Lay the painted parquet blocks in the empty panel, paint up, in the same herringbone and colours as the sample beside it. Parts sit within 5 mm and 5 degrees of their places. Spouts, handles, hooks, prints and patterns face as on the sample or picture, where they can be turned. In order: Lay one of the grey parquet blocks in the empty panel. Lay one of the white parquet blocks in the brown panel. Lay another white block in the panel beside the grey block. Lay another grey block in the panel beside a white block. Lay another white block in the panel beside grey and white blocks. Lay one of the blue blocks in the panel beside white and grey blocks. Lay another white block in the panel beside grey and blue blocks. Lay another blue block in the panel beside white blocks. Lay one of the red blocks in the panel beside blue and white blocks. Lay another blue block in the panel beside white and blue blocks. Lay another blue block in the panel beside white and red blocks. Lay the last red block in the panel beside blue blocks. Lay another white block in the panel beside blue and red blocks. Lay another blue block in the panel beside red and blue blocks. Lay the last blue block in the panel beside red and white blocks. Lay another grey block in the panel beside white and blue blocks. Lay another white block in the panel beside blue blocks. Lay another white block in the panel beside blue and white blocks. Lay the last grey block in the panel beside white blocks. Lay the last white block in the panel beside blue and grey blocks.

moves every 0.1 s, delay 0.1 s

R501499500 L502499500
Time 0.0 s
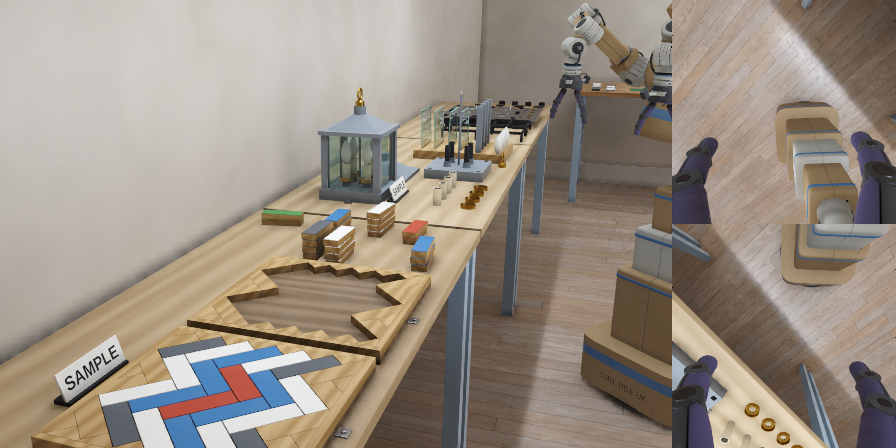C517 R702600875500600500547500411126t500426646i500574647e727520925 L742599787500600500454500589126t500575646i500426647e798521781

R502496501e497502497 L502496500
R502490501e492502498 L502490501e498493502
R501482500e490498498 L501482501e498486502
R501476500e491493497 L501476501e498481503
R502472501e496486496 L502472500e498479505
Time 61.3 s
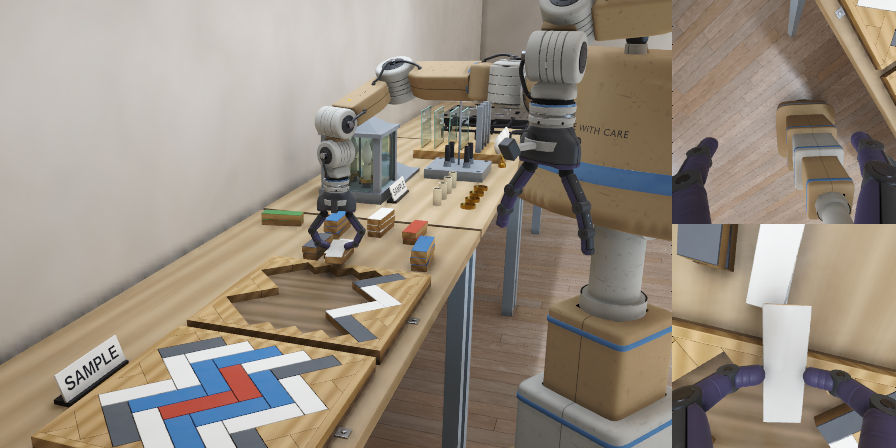C517 R500644658500600501599500486032t500475630i500524631e538546687 L571578489500600500444500583126t500575646i500426647e627500489

R500498445499489500500
R499498445500489500500t500509496i500486494
R499498446500489500500
R499498445499490500500
R499498445499490500500
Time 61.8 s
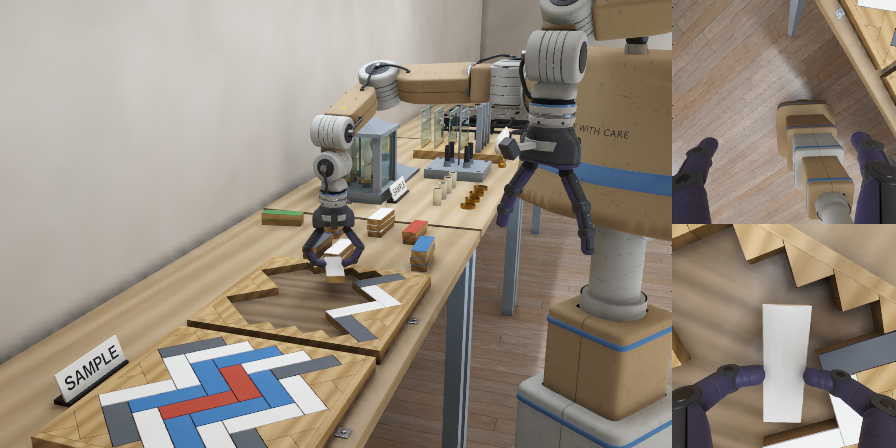C517 R498644627500600501600500507032t500475630i500524631e527547667 L571578489500600500444500583126t500575646i500426647e627500489

R499498445500489500500
R499498446500489500500
R498498445500489501500
R499498446499489501500
R499498448499490500500
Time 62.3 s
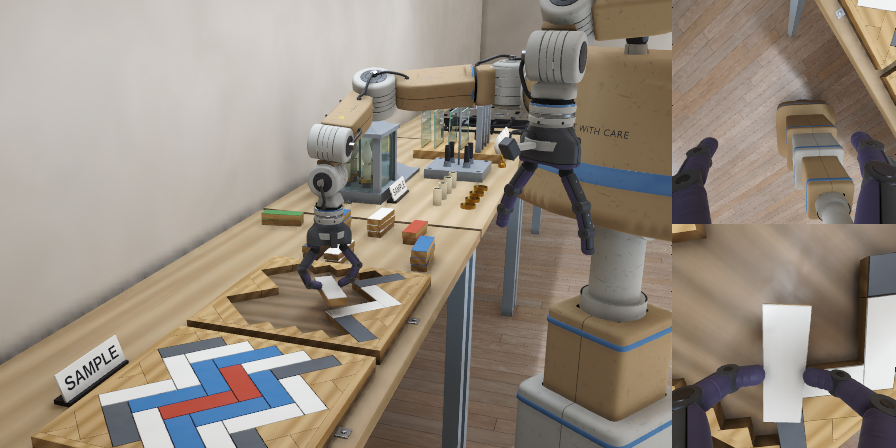C517 R496644597500600501596500528032t500475630i500524631e522548640 L571578489500600500444500583126t500575646i500426647e627500489

R499500455500491501500
R500502463500493501500
R501504475500495501500
R501506488
R501505496
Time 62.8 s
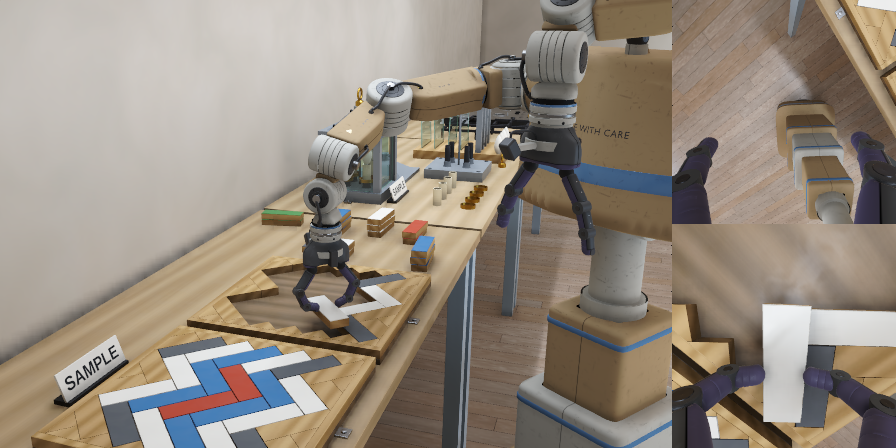C517 R495646576500600501591500541032t500475630i500524631e527552614 L571578489500600500444500583126t500575646i500426647e627500489

hold
R502499501
hold
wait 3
R503498503
hold
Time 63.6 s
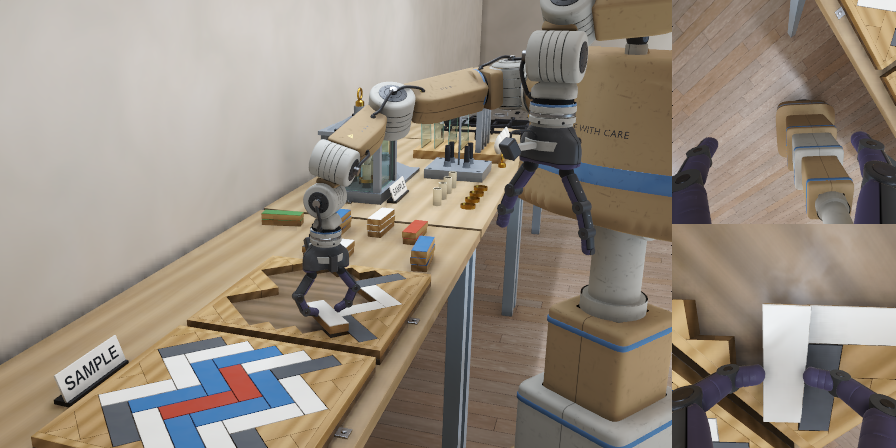C517 R494648576500600500591500541032t500475630i500524631e528553612 L571578489500600500444500583126t500575646i500426647e627500489

R503498502
hold
hold
hold
R502500501
R502502501500499500500
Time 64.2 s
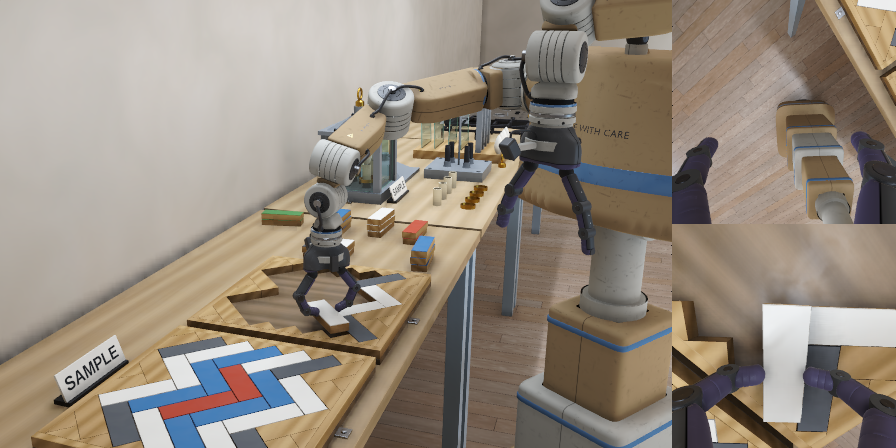C517 R495648576500600500591500541032t500475630i500524631e528553613 L571578489500600500444500583126t500575646i500426647e627500489

R503503501
R503503501
R502503501
R502503501
R503503501
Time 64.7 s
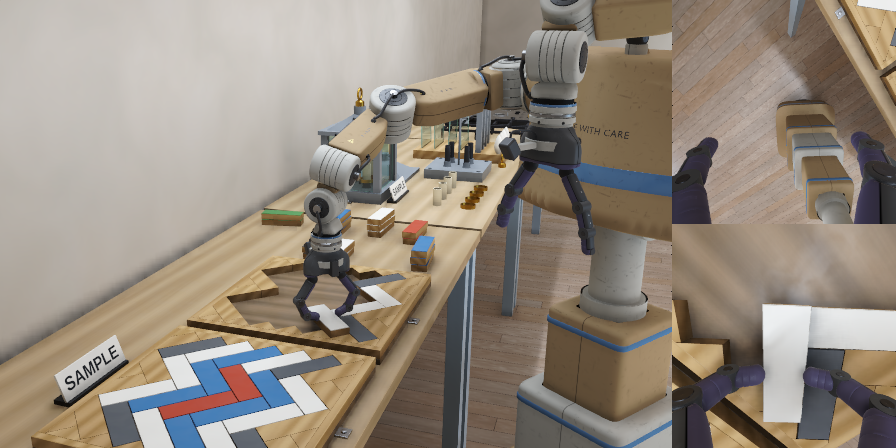C517 R495650576500600500591500542032t500475630i500524631e529555612 L571578489500600500444500583126t500575646i500426647e627500489

R503503501
R503503501
R504502500
R503501500
R503499501
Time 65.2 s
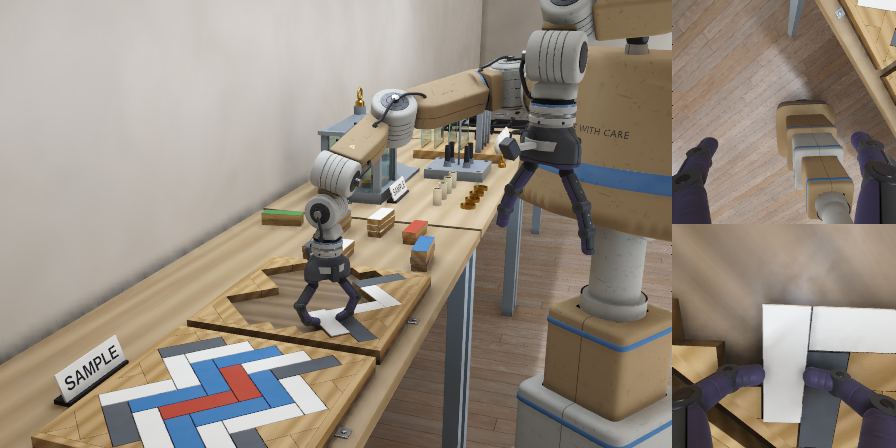C517 R495653576500600500591500541032t500475630i500524631e529557611 L571578489500600500444500583126t500575646i500426647e627500489

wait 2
Rt500508496i500489495
Rt500503499i500495499
Rt500499500i500501500
Rt500497500i500503500
Rt500494500i500506500
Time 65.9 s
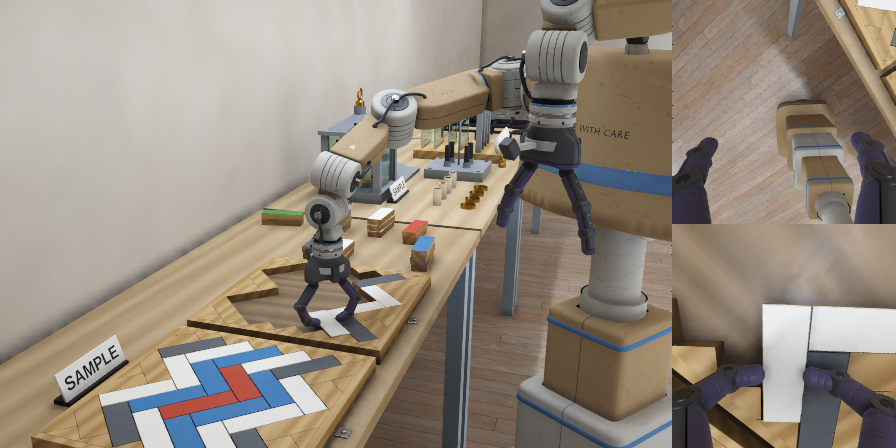C517 R495653576500600500591500541033t500475631i500524631e529557611 L571578489500600500444500583126t500575646i500426647e627500489

Rt500494500i500506500
hold
hold
hold
R503494502
R504489505500501500500
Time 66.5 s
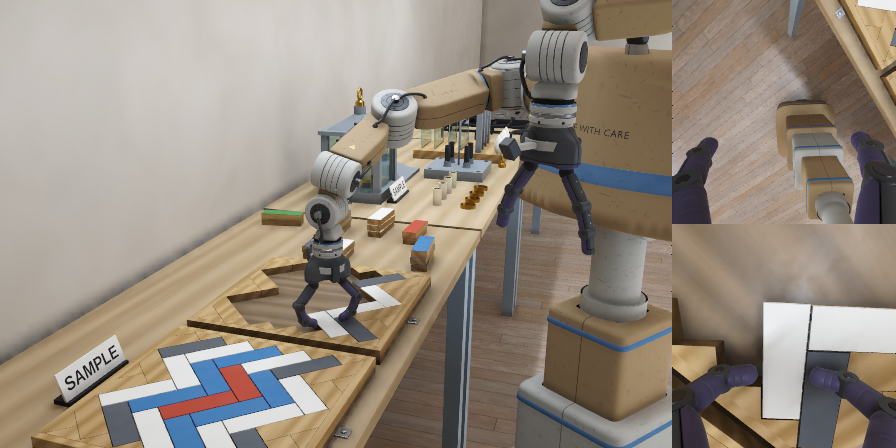C517 R495653576500600500591500542045t500468630i500530631e529557611 L571578489500600500444500583126t500575646i500426647e627500489

R508486514500503500500
R514485524500505499500e486485533
R519488535500506499500
R523492544500508500500
R526495547500509500500
